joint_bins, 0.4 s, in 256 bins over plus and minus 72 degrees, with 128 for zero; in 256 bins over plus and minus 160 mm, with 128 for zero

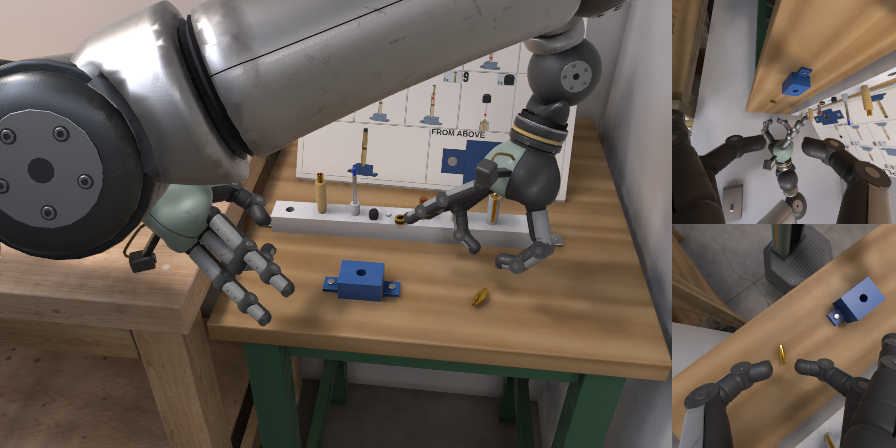R joints -20 109 -11 86 -75 40 40, 306 -581 887, -24 34 -91, 72 69 7, 22, tips 0 -21 129, 23 102 129, 0 19 131, -23 103 129. L joints 77 -5 -94 113 -37 -40 7, 295 -329 954, 15 -81 -57, 99 12 8, 36, tips 0 28 129, 23 -103 129, 0 -26 130, -23 -103 129. Torso joints 692. Base. Camera -276 -383 1405, 79 -3 -61, -6 -100 -4

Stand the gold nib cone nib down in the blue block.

76 149 136 103 141 175 116 44 128 128 128 128 128 128 128 128 128 128 128 128 128 128 128 128 127 128 129 72 128 128 128 128 128 128 128 128 128 128 128 128 127 128 128 128
